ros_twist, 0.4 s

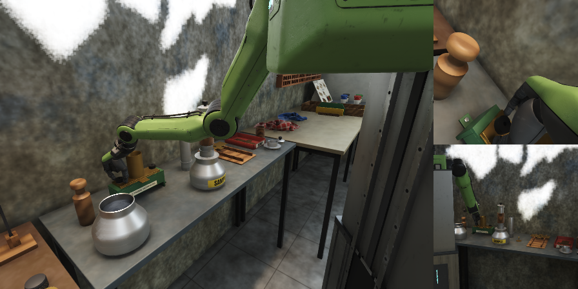R 583 -362 101, -4 -14 -99, 95 -31 0, 23, tips 15 21 124, 15 73 125, 6 44 74, -10 41 66. Base. Camera 179 321 480, 7 -94 -34, -100 -7 -2

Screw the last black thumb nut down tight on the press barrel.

twist: {linear: {x: -0.001, y: 0.002, z: 0.001}, angular: {x: -0.45, y: 0.06, z: 0.69}}
gripper: {position: 0.023}
thumb: {thumb_x: 0.000, thumb_y: 0.000, thumb_z: 0.000}
index: {index_x: 0.000, index_y: 0.000, index_z: 0.000}
middle: {middle_x: 0.000, middle_y: 0.000, middle_z: 0.000}
ring: {ring_x: 0.000, ring_y: 0.000, ring_z: 0.000}
cmd_vel: {linear: {x: 0.000, y: 0.000}, angular: {z: 0.000}}
